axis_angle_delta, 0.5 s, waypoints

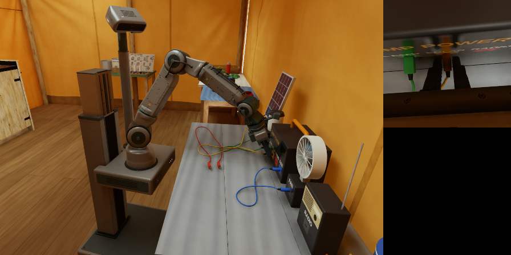R 656 1 50, 47 7 -88, 15 -99 0, 16. Base. Camera 548 -934 511, -22 90 -37, 97 25 2

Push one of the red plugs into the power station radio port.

position: -0.6 0.0 1.2; gripper: 2.5
base: 0.0 0.0 0.0
